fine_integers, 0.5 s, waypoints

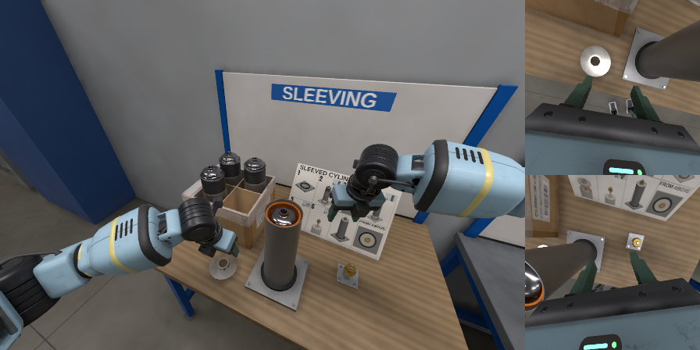R 504 -230 1037, 25 1 -97, -1 -100 -1, 59. L 472 115 937, 31 -12 -94, -36 -93 0, 68. Base. Camera 124 0 1444, 82 0 -57, 0 -100 0
50411,-22985,103742,-31080,122,-3931,5941,47172,11546,93699,29847,-5608,5047,6812,0,0,0

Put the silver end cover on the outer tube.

50242,-30748,88528,-31316,1888,-383,5480,51502,14978,81421,30863,-2407,4060,6511,6,-2,-1
